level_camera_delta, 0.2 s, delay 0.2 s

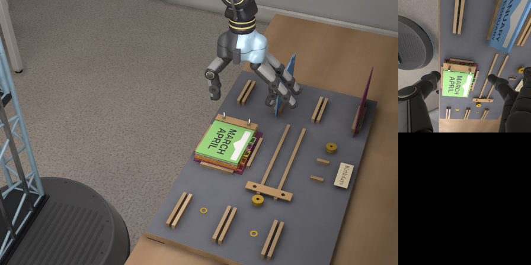R 96 878 1101, 4 99 -11, 96 -7 -27, 109, tips 0 -67 176, 30 124 157, 0 64 178, -30 124 157. Camera 1002, -1 67 74, 100 1 0

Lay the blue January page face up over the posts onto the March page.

R519469524479470493534t500481500i500501500m500518500r500500500
